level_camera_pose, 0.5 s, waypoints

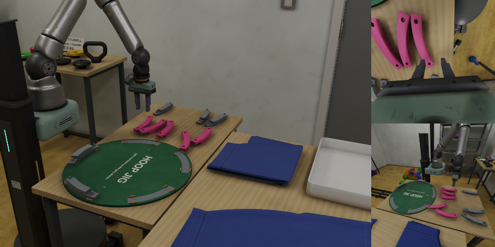R -186 619 1562, 0 100 0, -89 -1 46, 39. Camera 685, 0 41 91, 100 0 0
R454655641500600500411499546039

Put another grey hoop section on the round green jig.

R476658676500600500412500547040
